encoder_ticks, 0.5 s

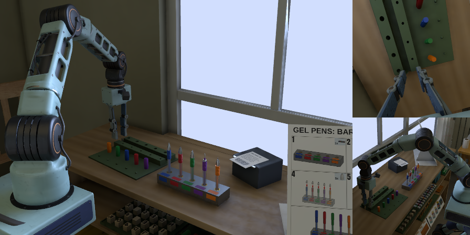R joints -33 45 -16 80 14 56 113, 567 231 61, 0 0 -100, -99 15 0, 32. Torso joints 284. Camera -509 -759 644, 78 52 -34, 56 -83 -1
1668,2565,1867,2962,2203,2684,3333,32,284

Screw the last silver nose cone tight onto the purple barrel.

1672,2603,1869,2890,2205,2718,3345,32,284
